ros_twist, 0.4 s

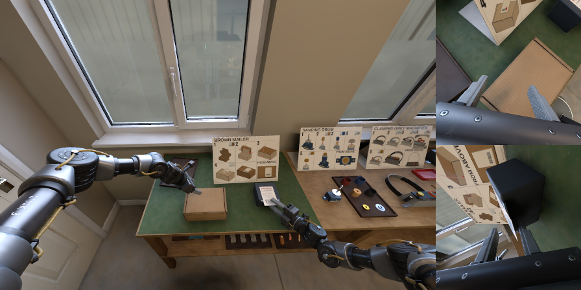R 535 -298 86, 81 54 -22, -26 0 -97, 38. L 609 103 145, 25 -43 -87, -86 -51 0, 76. Base. Camera 135 -2 833, 76 -2 -65, -2 -100 0

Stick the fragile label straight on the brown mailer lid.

right_twist: {linear: {x: 0.000, y: 0.000, z: 0.000}, angular: {x: 0.00, y: 0.00, z: 0.00}}
right_gripper: {position: 0.001}
left_twist: {linear: {x: 0.000, y: 0.000, z: 0.000}, angular: {x: 0.00, y: 0.00, z: 0.00}}
left_gripper: {position: 0.076}
cmd_vel: {linear: {x: 0.000, y: 0.000}, angular: {z: 0.000}}
